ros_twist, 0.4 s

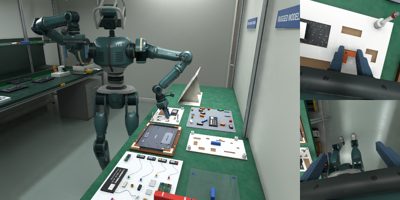R 392 -141 464, 0 0 -100, 0 -100 0, 110. L 220 412 24, 11 39 -91, 97 -24 1, 27. Base. Camera 1614 321 616, -95 -3 -32, -3 100 0

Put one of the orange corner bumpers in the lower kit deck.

right_twist: {linear: {x: 0.000, y: 0.000, z: 0.000}, angular: {x: 0.00, y: 0.00, z: 0.00}}
right_gripper: {position: 0.110}
left_twist: {linear: {x: 0.000, y: -0.001, z: 0.000}, angular: {x: 0.00, y: 0.00, z: 0.00}}
left_gripper: {position: 0.042}
cmd_vel: {linear: {x: 0.000, y: 0.000}, angular: {z: 0.000}}
